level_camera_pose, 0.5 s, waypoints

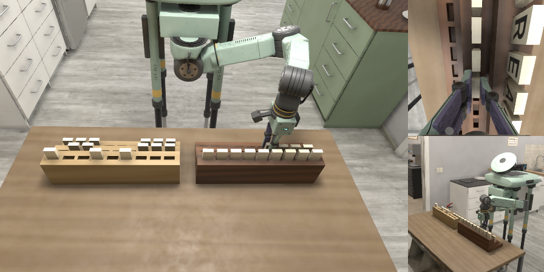R 251 642 554, 0 100 0, 5 0 -100, 11. Base. Camera 742, 5 74 67, 100 -7 0
R563660388500600500505500400011 B500500500

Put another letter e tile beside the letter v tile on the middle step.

R563662388500600500505500400000
